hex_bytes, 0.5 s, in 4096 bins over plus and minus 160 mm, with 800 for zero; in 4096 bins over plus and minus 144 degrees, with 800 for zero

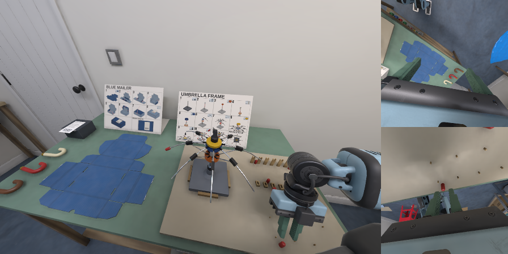R 283 468 119, -7 91 -40, 99 0 -17, 22. L -513 64 78, 0 100 0, -98 0 -21, 110. Base. Head -12 36. Camera 1356, 0 59 81, 100 0 0

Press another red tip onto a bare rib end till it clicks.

7E87C79347F97FA803CC7800800800800800800000800800800800800
